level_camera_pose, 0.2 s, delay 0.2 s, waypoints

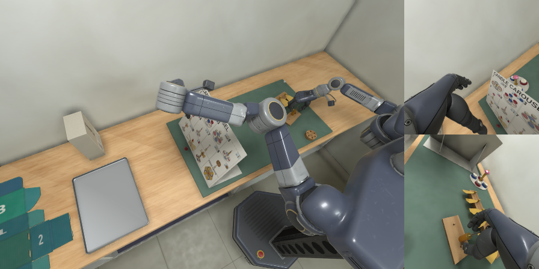R 584 905 724, 0 100 0, -99 0 10, 36, tips 15 22 124, 24 72 125, 6 73 125, -10 40 66, -21 40 59. L -43 563 471, 17 97 15, 28 10 -96, 96, tips 15 12 123, 21 -106 124, 4 -106 125, -13 -107 122, -28 -104 102. Base. Camera 981, 3 86 51, 100 -4 0
R646726431500600500401500510036t500500500i500500500m500500500r500500500l500500500 L489641368517597515528510404096t500500500i500500500m500500500r500500500l500500500 B500500500

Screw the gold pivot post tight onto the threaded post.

R646728431500600500401500512024t500505499i499498499m500497500r500501500l500499500
